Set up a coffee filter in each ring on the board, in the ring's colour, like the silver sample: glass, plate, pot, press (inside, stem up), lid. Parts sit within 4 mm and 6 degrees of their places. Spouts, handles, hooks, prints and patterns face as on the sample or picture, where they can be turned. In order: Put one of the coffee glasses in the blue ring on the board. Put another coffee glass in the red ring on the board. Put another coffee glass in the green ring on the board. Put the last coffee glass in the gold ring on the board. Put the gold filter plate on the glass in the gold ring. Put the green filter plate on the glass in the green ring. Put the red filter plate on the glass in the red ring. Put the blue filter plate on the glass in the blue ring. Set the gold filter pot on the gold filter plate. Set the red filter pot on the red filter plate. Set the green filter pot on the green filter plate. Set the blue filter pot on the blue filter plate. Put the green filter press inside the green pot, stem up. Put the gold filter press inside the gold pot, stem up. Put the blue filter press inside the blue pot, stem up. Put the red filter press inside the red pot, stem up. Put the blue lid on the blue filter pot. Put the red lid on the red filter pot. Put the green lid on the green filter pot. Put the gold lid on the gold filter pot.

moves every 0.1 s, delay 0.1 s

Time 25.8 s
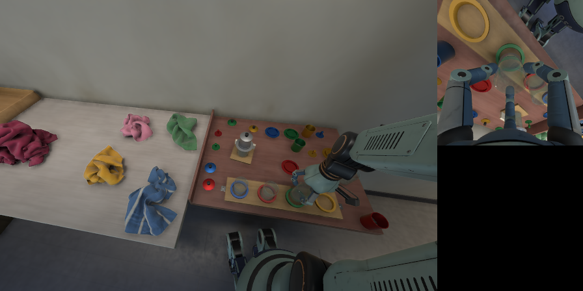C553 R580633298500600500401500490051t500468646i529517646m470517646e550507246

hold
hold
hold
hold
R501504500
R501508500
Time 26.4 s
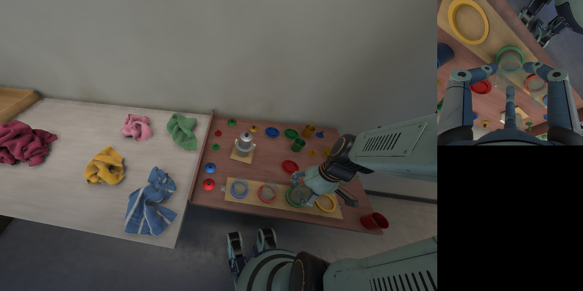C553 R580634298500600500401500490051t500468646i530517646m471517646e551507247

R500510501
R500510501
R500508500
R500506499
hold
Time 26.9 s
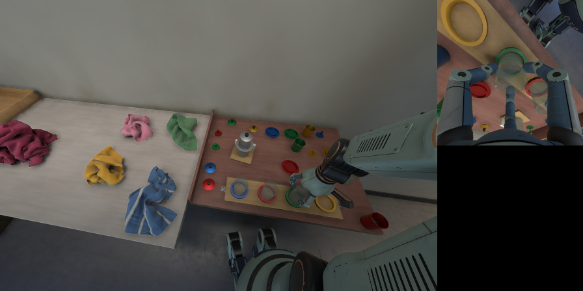C553 R580639298500600500400500490051t500468646i530517646m471517646e553508252

hold
Rt500506499i492495498m507495498
R500500500t500502499i497498499m503498499
Rt500499500i501501500m499501500
R500499500t500497500i503502500m497502500
R500494500t500495500i504502500m496503500
R501488500t500487500i510506500m489506500
R506481501m491505500
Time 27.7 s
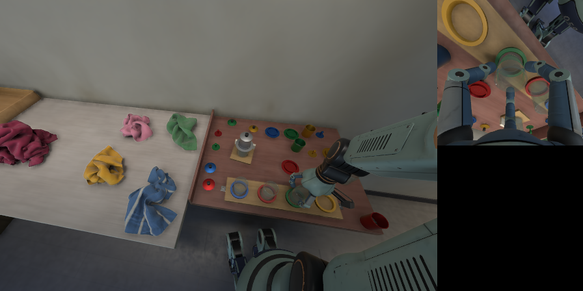C553 R580638298500600500401500490060t500463646i533519646m467520646e552508251

R513476504m494503500
R526478510
R538483514
R546492516
R550498517500500500500
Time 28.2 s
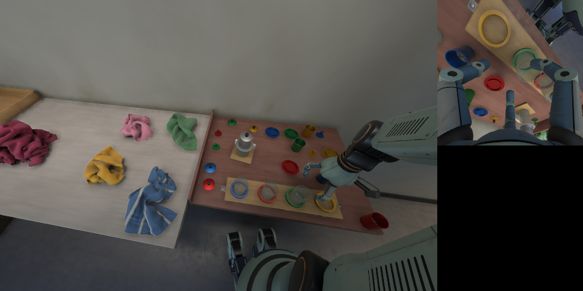C553 R594627303500600500400500490078t500453646i541524646m460523646e552507250

R551501518
R551502519
R550502519
R549502517
R547504516
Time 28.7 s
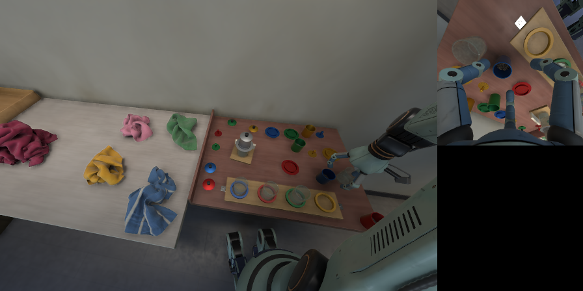C553 R621628312499600500401499490078t500453646i541524646m460523646e567512266

R544507516
R536510513
R526512510
R516512506
R507511503
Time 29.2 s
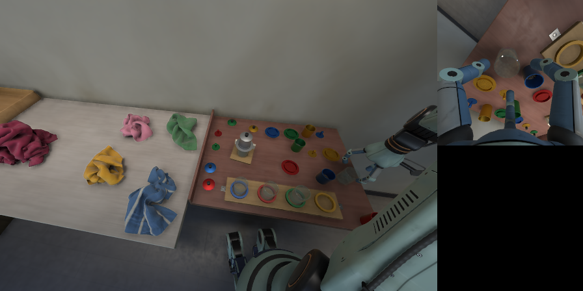C553 R641633319499600500401499490078t500453646i541524646m460523646e582521276

R502506501
hold
hold
hold
hold
R500506500t500505500i496498500m504497500
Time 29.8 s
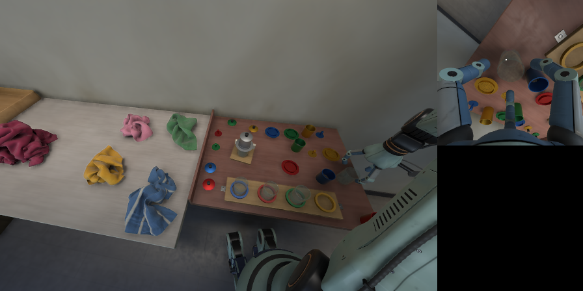C553 R642635320500600500401500490078t500453646i541524646m460523646e584522277

R499512500
R499517501t500505500i496498500m504498500
R500518500t500504500i496497500m504498500
R500515500t500504500i496497500m504498500
R500508500t500504500i496498500m504498500
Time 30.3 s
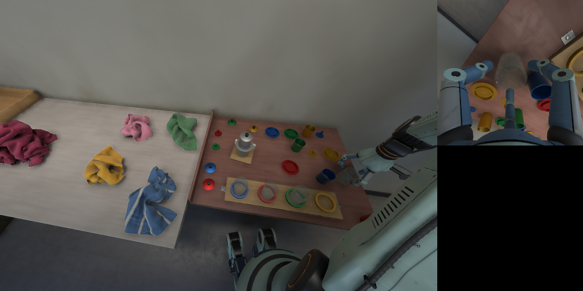C553 R642642320500600500401500490068t500459646i537521647m464521646e586524280

R500503500t500504500i496498500m504498500
Rt500504500i496498500m504498500
Rt500504500i496498500m504498500
Rt500504500i496498500m504498500
Rt500504500i496498500m504498500
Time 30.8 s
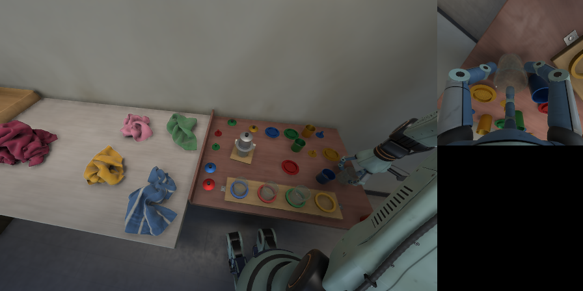C553 R642644320500600500401500490054t500466646i531518647m470517647e587525280

Rt500500501i499499500m501499500
Rt500503499i494497498m505497498
Rt500507498i490494497m510494497
Rt500509497i488493496m511494496
R500496500
R499490498
R498484491
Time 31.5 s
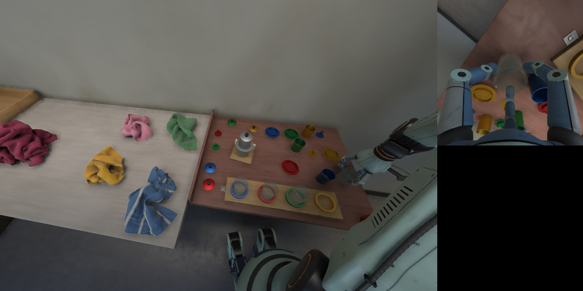C553 R642643320500600500400500490051t500467646i529517646m471517646e587525280

R495481483
R492483472
R488487464
R483489461
R476491462
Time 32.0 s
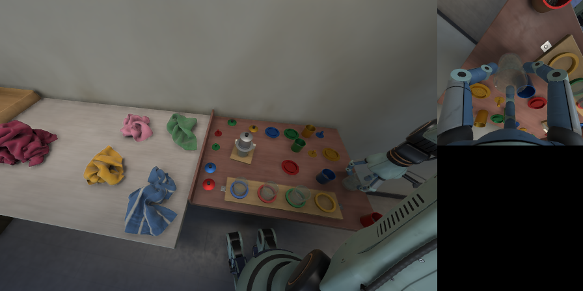C553 R638635308500600500401500490051t500467646i530517646m471517646e580518272

R468491470
R461492479
R458494489
R460496496
R466502499
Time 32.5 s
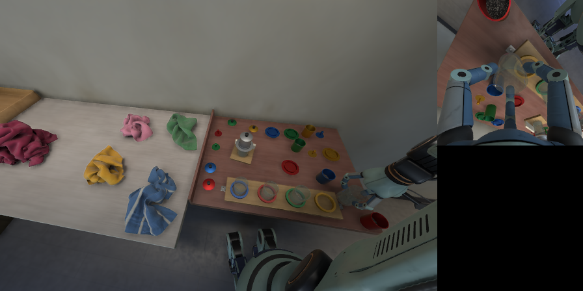C553 R620631294501600500400501490051t500467646i530517646m471517646e564510260

R475508499
R486510500
R494510500
R498506500
hold
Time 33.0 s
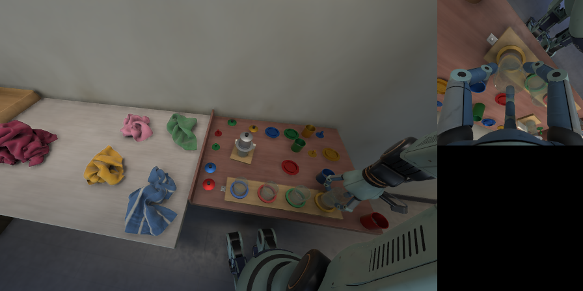C553 R609634294500600500400500490051t500467646i530517646m471517646e559509257

hold
hold
hold
R500504500
R500508499
R500510499
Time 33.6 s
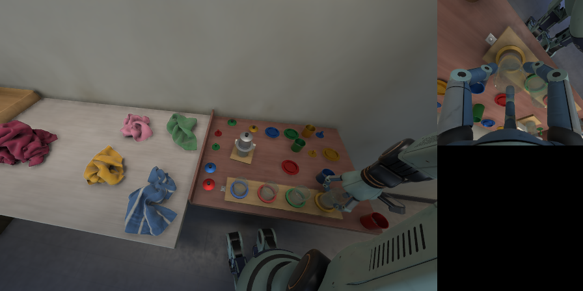C553 R608635294500600500400500490051t500467646i530517646m471517646e560509258

R500510500
R500508500
R500506500
hold
hold
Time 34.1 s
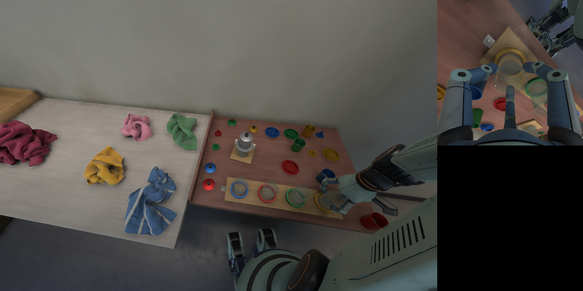C553 R608640293500600500400500490051t500467646i530517646m471517646e562510261

Rt500506499i491496498m507495498
R500500500t500502499i497499499m503498499
Rt500499500i501500500m499501500
R500499500t500497500i503501500m498502500
R500494500t500495500i504502500m496502500
R501488501t500484500i513508500m487508500
R502481503t500487500i511507500m488507500
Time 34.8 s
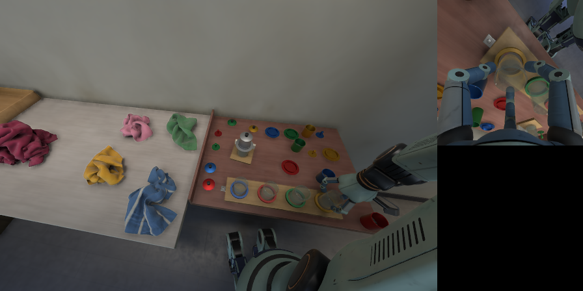C553 R608638293500600500400500490060t500462646i533519647m468519646e562510260

R505475509m492505500
R512477520
R519483532
R524493540
R525502542
